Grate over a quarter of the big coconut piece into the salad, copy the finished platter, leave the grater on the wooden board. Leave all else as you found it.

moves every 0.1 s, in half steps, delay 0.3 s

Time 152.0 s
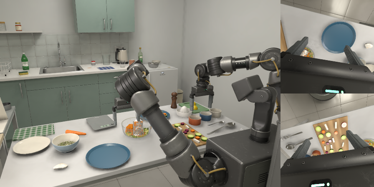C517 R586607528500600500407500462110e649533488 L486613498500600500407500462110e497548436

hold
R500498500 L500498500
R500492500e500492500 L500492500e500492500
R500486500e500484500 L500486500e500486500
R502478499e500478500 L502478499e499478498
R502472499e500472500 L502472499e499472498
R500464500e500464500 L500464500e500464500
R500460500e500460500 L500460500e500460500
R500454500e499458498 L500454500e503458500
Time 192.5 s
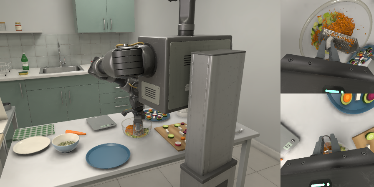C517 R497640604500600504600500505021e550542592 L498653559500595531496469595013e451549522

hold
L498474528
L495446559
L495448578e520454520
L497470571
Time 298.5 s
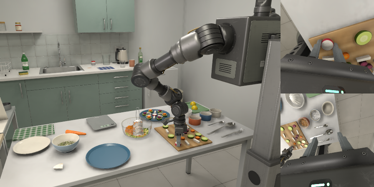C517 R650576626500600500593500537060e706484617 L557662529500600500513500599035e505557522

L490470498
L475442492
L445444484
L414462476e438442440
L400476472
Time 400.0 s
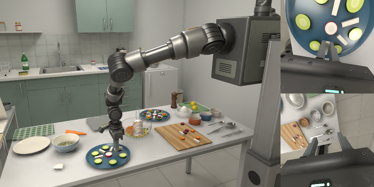C517 R650576626500600500593500537060e706484617 L470659507500600500461500592012e483539473

hold
hold
hold
hold
hold
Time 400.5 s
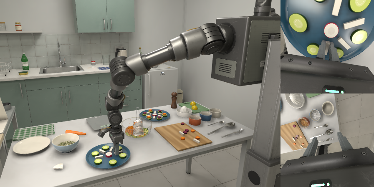C517 R650576626500600500593500537060e706484617 L469664507500600500461500592012e484543475

hold
hold
hold
hold
L510470502500502500500e491472492
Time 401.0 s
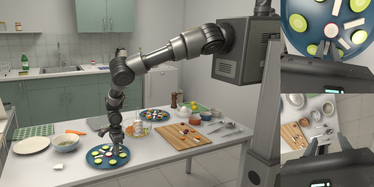C517 R650576626500600500593500537060e706484617 L469664507500600500461500592019e484543475

L525442508500508500500
L555442516500518500500
L588460523500528500500
L601472530500530500500
L602480531500528500500
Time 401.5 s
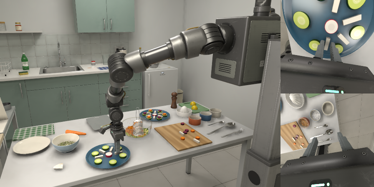C517 R650576626500600500593500537060e706484617 L472658508500600500464500593019e482537473

L594486528499526498500
L589490524499528498500
L585492523500532500500e504512541
L586494524502536499500
L590492526500538497500
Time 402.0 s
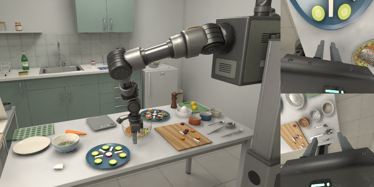C517 R650576626500600500593500537060e706484617 L497650515499600500488500599019e482536474

L596494526499536498500
L600496528500536500500
L601496530500536500500
L603496528500538500500
L600498528500538500500e545534596
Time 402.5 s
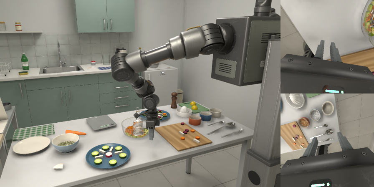C517 R650576626500600500593500537060e706484617 L518648521500600500518500598019e484541487

L596500526500536500500e552530598
L594500528500536500500
L593504526500534500500
L597506528500532500500
L603510528498530501500
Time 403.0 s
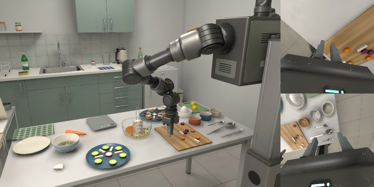C517 R650576626500600500593500537060e706484617 L548647529500600501553499585019e495551510

L603512528498530501500
L590514526500528500500
L575512520500524500500
L543508511500514500500
hold
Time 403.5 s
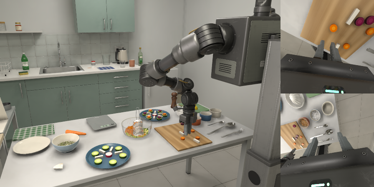C517 R650576626500600500593500537060e706484617 L574649536500600500576500565019e517560533

L499500498
hold
L500500500
hold
hold
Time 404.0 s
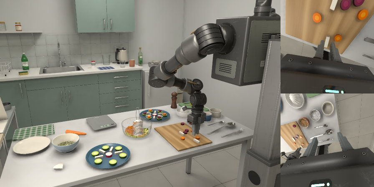C517 R650576626500600500593500537060e706484617 L584651539500600500583500556019e527563539

L500524500
L499546498500498500500e501520483
L499552498e502524480
L500542500502498499500e501520483
L500524500
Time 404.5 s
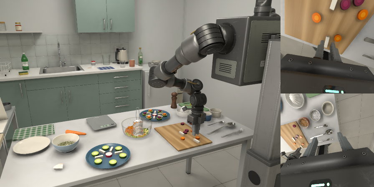C517 R650576626500600500593500537060e706484617 L584653539500600500583500556019e527564539

hold
hold
L500500500500500500496
L500500500
hold
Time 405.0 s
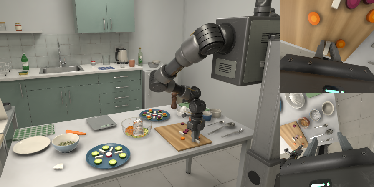C517 R650576626500600500593500537060e706484617 L584662539500600500582500557019e527568535

L502498499500500500496
hold
L500500500500500500497
hold
hold
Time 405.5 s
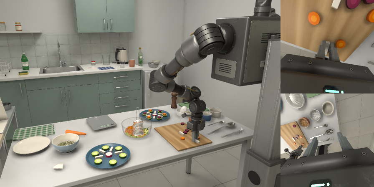C517 R650576626500600500593500537060e706484617 L584662539500600500582500557012e527568535

hold
hold
hold
L490470495
L477444491500498500500
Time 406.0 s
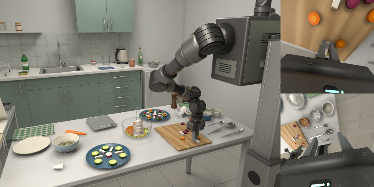C517 R650576626500600500593500537060e706484617 L584662539500600500582500557012e527568535

L446448483500496500500
L417464471500494500500
L402478462500492500500
L400484462500494500500
L402488462499494498500
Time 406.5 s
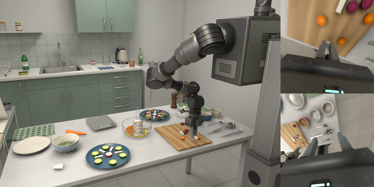C517 R650576626500600500593500537060e706484617 L579654537500600500581500558012e521563535

L404492464499492498500e423456413
L401494464500492500500
L402496465500492500500
L400498462500490500500
L400498462500490500500
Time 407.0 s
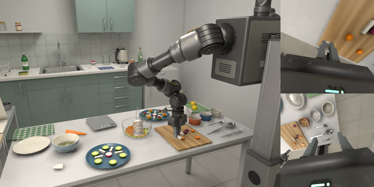C517 R650576626500600500593500537060e706484617 L552649527501600500577500564012e497553514

L402500462500492500500
L401500464501492502500
L402502465501492502500
L401502464500492500500e487462438
L404504464500492500500
